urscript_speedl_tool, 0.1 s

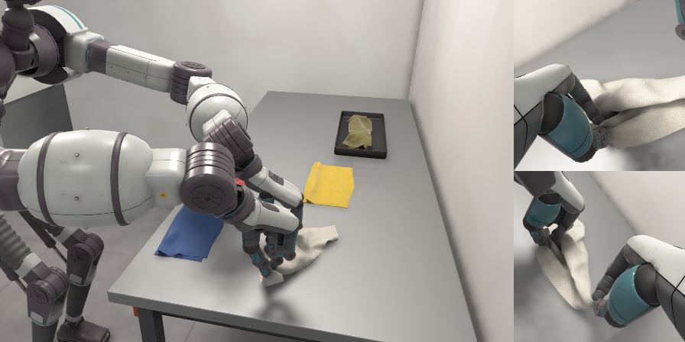R 23 507 626, 0 100 0, 91 0 42, 0, tips 17 51 151, 25 65 153, 9 56 79. L 51 558 796, -2 100 -1, -100 -2 -4, 0, tips 23 -48 149, 25 -69 150, 9 -54 85. Base. Camera 1435, 0 44 90, 100 0 0

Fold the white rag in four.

speedl(in_tool([0.000, 0.000, 0.000, 0.00, 0.00, 0.00]), a=5) # right
rq_move(255) # right
set_thumb([0.000, 0.000, 0.000]) # right
set_index([0.000, 0.000, 0.000]) # right
set_middle([0.000, 0.000, 0.000]) # right
speedl(in_tool([-0.001, -0.015, -0.003, 0.00, 0.00, 0.00]), a=5) # left
rq_move(255) # left
set_thumb([0.000, 0.000, 0.000]) # left
set_index([-0.001, -0.021, 0.005]) # left
set_middle([0.000, 0.001, -0.012]) # left
set_base([0.000, 0.000, 0.00])
